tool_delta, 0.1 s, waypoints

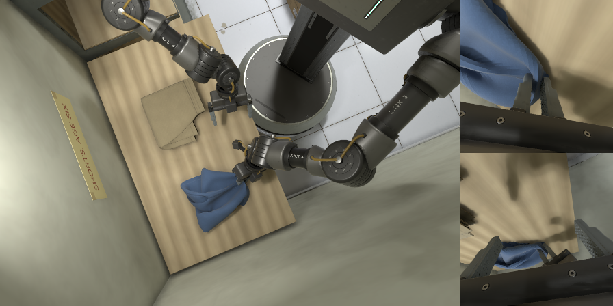R 10 1131 198, 11 86 -50, 98 -1 21, 110. L 45 1200 -14, -26 86 -43, 84 43 34, 15. Base. Camera 1226, 0 100 7, 100 0 0

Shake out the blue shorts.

R499501500500500501500 L500503501499500500494 B500500500
